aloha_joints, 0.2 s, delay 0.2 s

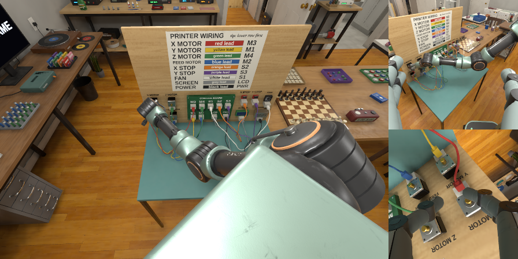R joints 31 2 62 -24 -57 -13, 717 -336 212, 58 -37 -73, 80 43 42, 38, tips 0 -22 146, 12 21 147, -12 46 147. L joints -15 146 117 44 66 148, 431 130 668, 0 -96 -29, -100 0 0, 126, tips 0 75 145, 12 -74 147, -12 -74 147. Torso joints 906. Base. Camera 110 -49 861, 45 -43 -78, -68 -73 0
[-0.254, 2.549, 2.040, 0.773, 1.146, 2.577, 1.00, 0.000, 0.075, 0.145, 0.012, -0.074, 0.147, -0.012, -0.074, 0.147, 0.546, 0.026, 1.080, -0.425, -0.997, -0.231, 0.30, 0.000, -0.022, 0.146, 0.012, 0.021, 0.147, -0.012, 0.046, 0.147, 0.906, 0.000, 0.000, 0.000]

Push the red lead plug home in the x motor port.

[-0.249, 2.541, 2.044, 0.767, 1.143, 2.581, 1.00, 0.000, 0.075, 0.145, 0.012, -0.074, 0.147, -0.012, -0.074, 0.147, 0.659, -0.002, 0.861, -0.529, -0.955, -0.135, 0.23, 0.000, -0.022, 0.146, 0.012, 0.021, 0.147, -0.012, 0.028, 0.147, 0.906, 0.000, 0.000, 0.000]
